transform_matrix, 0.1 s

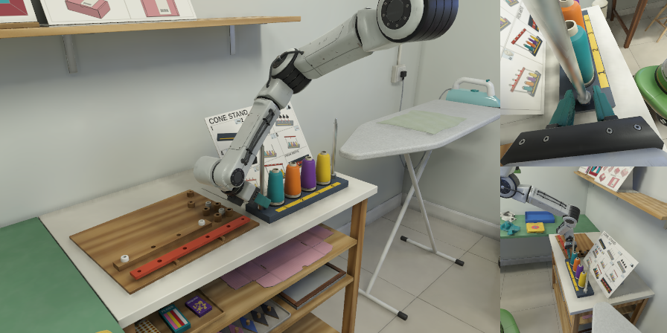R 712 -90 854, -27 -72 -64, -94 35 0, 36. Base. Camera 218 852 1396, 45 -81 -38, -88 -48 -2
matrix: -0.226 -0.935 -0.272 0.712 -0.603 0.353 -0.715 -0.090 0.765 0.002 -0.644 0.854; gripper: 0.036
base: 0.000 0.000 0.000

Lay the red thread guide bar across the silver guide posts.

matrix: -0.230 -0.937 -0.263 0.722 -0.619 0.349 -0.704 -0.067 0.751 0.001 -0.660 0.867; gripper: 0.042
